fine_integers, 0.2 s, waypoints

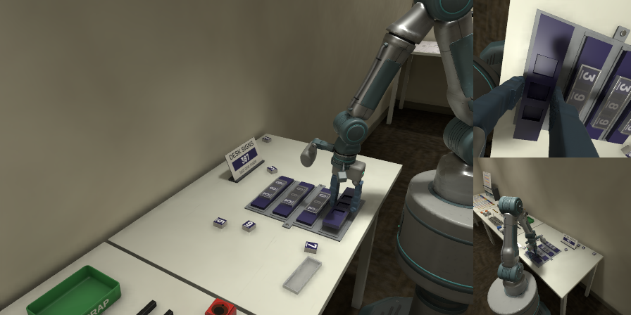R 327 214 44, 6 -1 -100, 100 7 6, 47. Base. Camera -28 1178 678, 54 -72 -44, -80 -60 -1
32699,21406,4353,21003,22612,475,4684,0,0,0

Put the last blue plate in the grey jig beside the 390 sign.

32666,21434,3393,21041,22645,496,3866,-4,-20,0
